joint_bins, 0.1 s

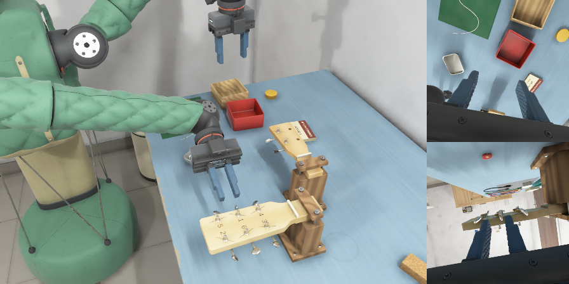R joints 110 -18 -112 81 -135 91 -67, 775 403 116, 94 -15 -31, 14 99 -4, 23. L joints 28 126 -18 123 122 -85 16, 450 586 252, 0 1 -100, 1 100 1, 60. Torso joints 455. Camera 1218 174 675, -70 31 -64, 43 90 -3

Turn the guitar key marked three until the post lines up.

125 131 132 131 123 132 149 53 115 123 146 122 126 122 133 70 128
